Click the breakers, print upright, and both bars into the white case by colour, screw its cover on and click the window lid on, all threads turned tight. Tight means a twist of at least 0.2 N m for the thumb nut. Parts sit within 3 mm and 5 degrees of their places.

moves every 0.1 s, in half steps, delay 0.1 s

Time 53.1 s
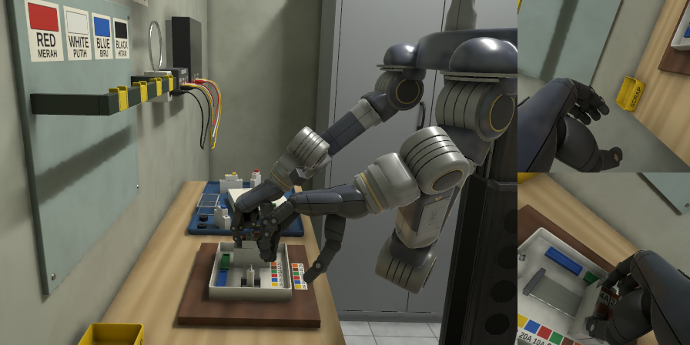C515 R499598469499600498400499501025t515519624i515573625m506545563r490542556l478542551e538569545 L513570390457586473584526452046t515484624i521423625m504422625r488422622l473420609e570591432

R503524503
R503512503
R503498503
R505488502e493488499
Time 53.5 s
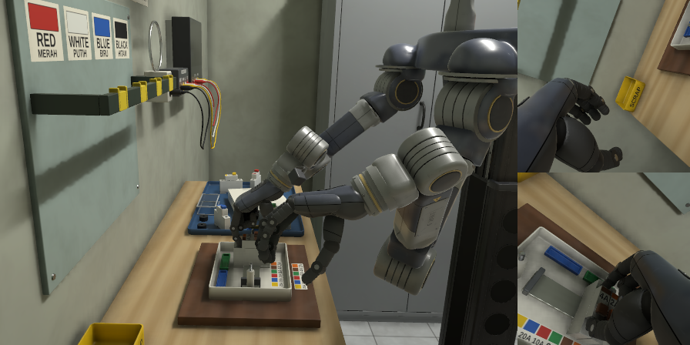C515 R499598470500600499400500501025t515519624i515573625m506545563r490543556l478542551e538569545 L513571390458586473584526452046t515484624i521423625m504422625r488422622l473420609e570591432

R505486502
hold
hold
R503490501t500508499i501490499
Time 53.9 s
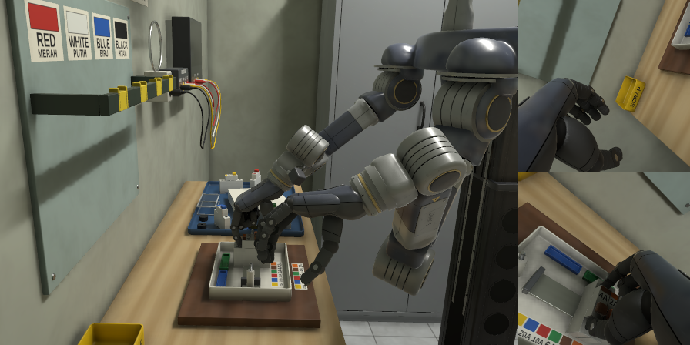C515 R499597470501600500400501501024t515520624i515574625m506545563r490543556l478542551e537568545 L513571390458586473584526453046t515484624i521423625m504422625r488422622l473420609e570590432

R501488502t500499500i500499500
R502468506t500498500i500501500
R505446511498496501500t500498500i500503500
R507444521487476506500t500496500i500504500m500500501
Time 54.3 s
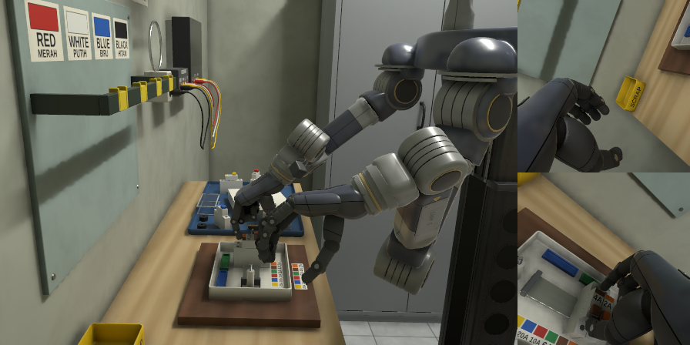C515 R499592470500600499400500501026t515518625i515574626m506545563r490543556l478542551e536567544 L513570390458586473584526453046t515484624i521423625m504422625r488422622l473420609e570590432

R508450534477456512500t500489500i500511500m500499505r500499502l500500503
R513460545475450517500m500500506r500498506l501498505e538534608
R514472548475448522500m500500506r500498504l500499503e558538610
R516484547478448525500t500498500m500500506r500498506l501498505e581542607
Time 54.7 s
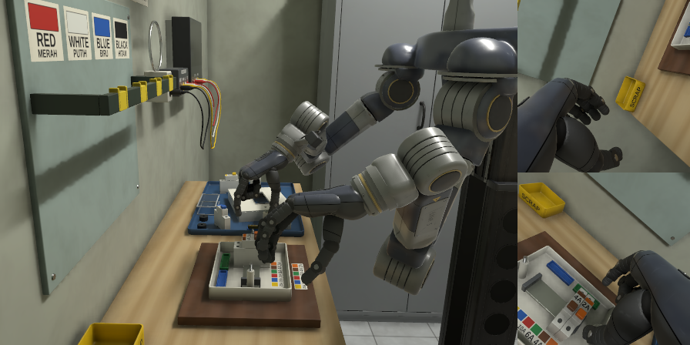C515 R501582477492598482405487470041t515509625i515585626m506544568r490542559l478541555e540570560 L513570390458586473584526452046t515484624i521423625m504422625r488422622l473420609e570591432

R516490547481448526500m500499505r500499505e594538597
R514496548484448529500e595524589
R513500549486450534500l500500502e584502588
R512502547491450534500r500500501e559474590
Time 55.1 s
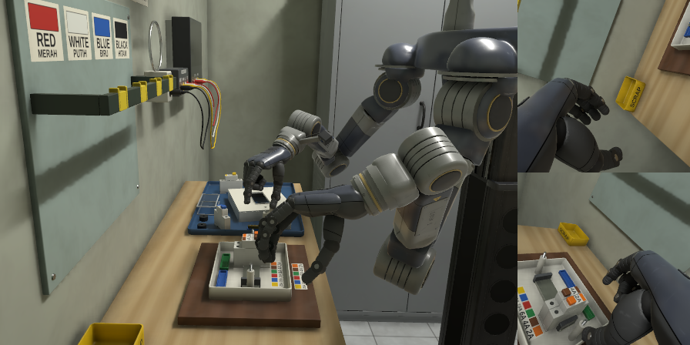C515 R504580486483592464430463439042t515508625i515586626m506543574r490540565l479539558e560578582 L513570390458586473584526453046t515484624i521423625m504422625r488422622l473420609e570590432

R511506545497450534500r500500501e532446589
R509506546505452533500e508428579
R509506546514452531500e497434558
R510506544517450530500e496460530
